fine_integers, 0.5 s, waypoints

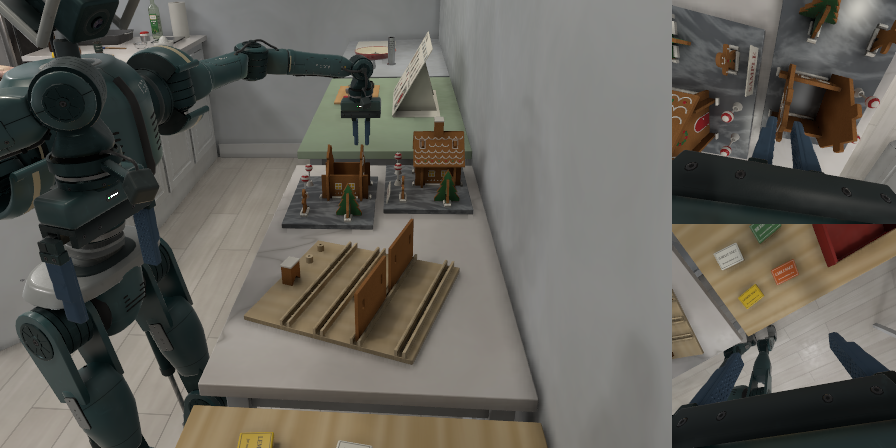R 401 -359 385, 0 0 -100, 0 -100 0, 110. L 296 729 177, 0 0 -100, -96 -27 0, 20. Base. Camera 842 -761 722, -35 82 -46, 93 38 -4
40133,-35886,38516,31414,2,1,11000,29600,72901,17655,-25038,18939,-18,1956,0,0,0

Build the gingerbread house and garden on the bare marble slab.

40126,-35891,38541,31416,3,2,11000,34847,64068,20440,-24353,19850,-118,2956,0,5,-1
